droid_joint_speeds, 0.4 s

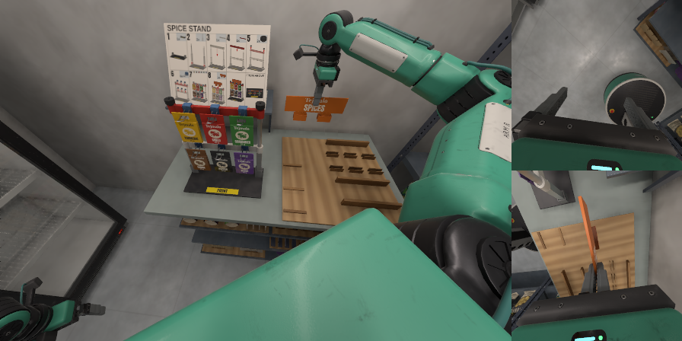R joints 109 68 -95 90 97 -103 -36, 573 -495 1184, -1 0 -100, 85 -52 0, 3. L joints 58 86 -99 123 63 -59 46, 343 438 823, 0 0 -100, 0 -100 0, 110. Torso joints 700. Base. Head -26 49. Camera 124 -34 1489, 59 -28 -75, -43 -90 0

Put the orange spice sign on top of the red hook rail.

[0.09, -0.38, 0.06, 0.00, 0.17, -0.08, 0.41, 1.00, 0.00, 0.00, 0.00, 0.00, 0.00, 0.00, 0.00, 0.00, 0.000, 0.000, 0.000, 0.000, 0.00, 0.00]
